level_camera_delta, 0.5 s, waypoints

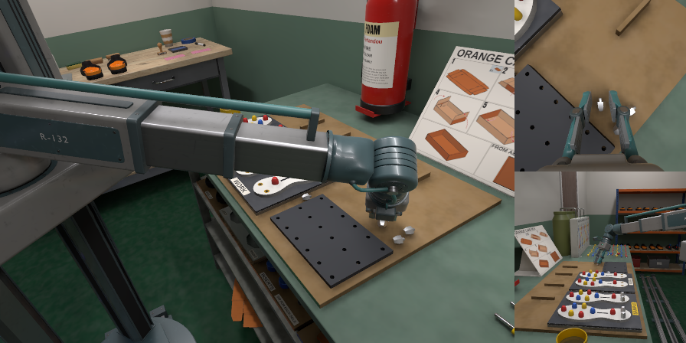R 211 479 534, 17 85 50, 95 0 -32, 29. Base. Camera 525, -7 54 84, 99 12 0

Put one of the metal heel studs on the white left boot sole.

R498485494554500481503 B500500500
